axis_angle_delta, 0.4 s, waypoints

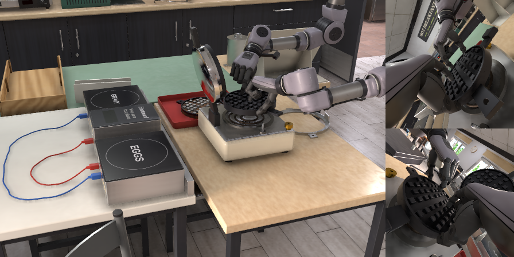R 479 -78 170, 32 18 -93, 54 77 34, 45, tips 14 2 124, 24 82 126, 5 43 75, -11 40 66, -27 37 60. L 484 42 168, 38 -32 -87, -20 89 -41, 34, tips 14 -10 124, 23 -74 126, 5 -44 74, -11 -40 66, -27 -37 59. Base. Camera 1026 1271 747, -23 -86 -45, -96 26 0

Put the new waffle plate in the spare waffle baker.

right position: -0.5 0.7 0.2; rotation: 0.13 -0.02 -0.99 9.2; gripper: 3.1; thumb: 1.3 4.0 -0.6; index: 0.0 0.0 0.0; middle: 0.0 0.0 0.0; ring: 0.0 -0.1 0.0; little: 0.0 0.0 0.1
left position: 0.8 -1.0 0.2; rotation: -0.20 0.04 -0.98 8.4; gripper: 1.9; thumb: 1.1 -3.7 -0.9; index: 0.0 0.0 -0.1; middle: 0.0 0.0 0.0; ring: 0.0 0.0 0.1; little: 0.0 0.0 0.0
base: 0.0 0.0 0.0
